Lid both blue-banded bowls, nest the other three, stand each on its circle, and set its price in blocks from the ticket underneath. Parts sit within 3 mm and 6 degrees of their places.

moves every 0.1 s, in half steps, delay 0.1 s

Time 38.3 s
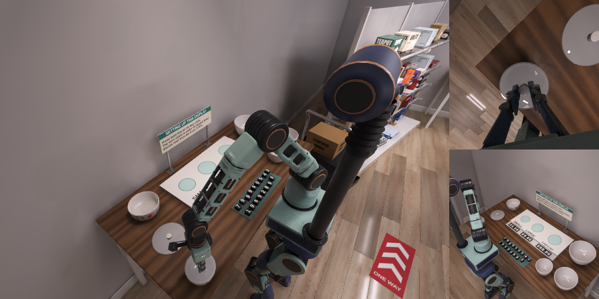C538 R478716344498600500453500588023e529580371

R500468500
R500474500
hold
R500498500
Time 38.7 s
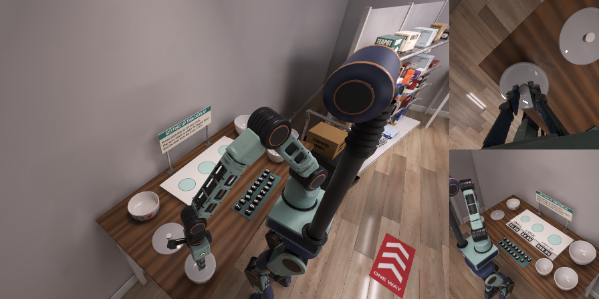C538 R478712344499600500453500588023e531578372

hold
hold
hold
R500510500
R500520500
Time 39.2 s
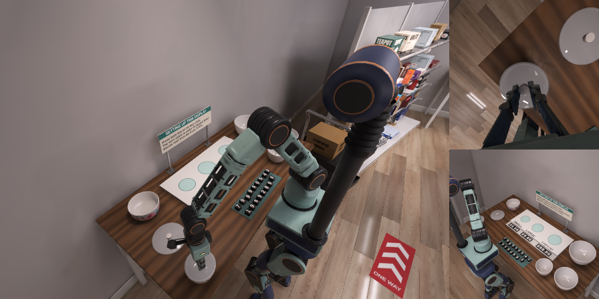C538 R478712344499600500453500588023e531578372

R500520500
R500516500
R500508500
R500504500500500500523
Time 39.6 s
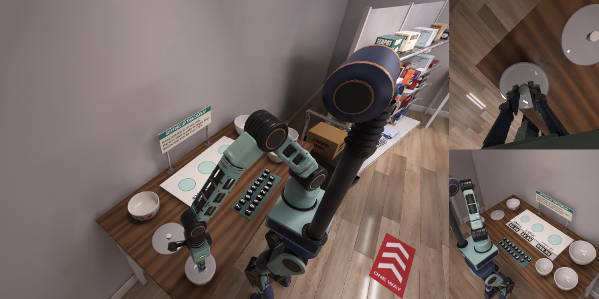C538 R478716344499600500453500588023e529580371

hold
R500504500
hold
R500504500
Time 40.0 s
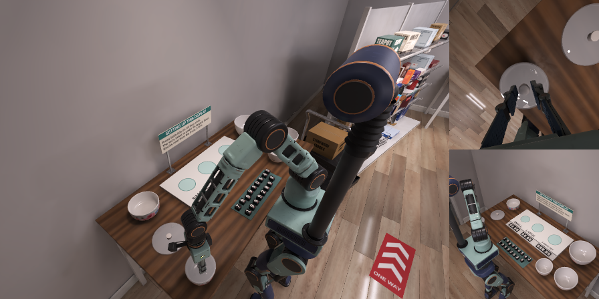C538 R478716344499600500453500588041e529580371

hold
hold
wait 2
R500472500
R494444506500502500500
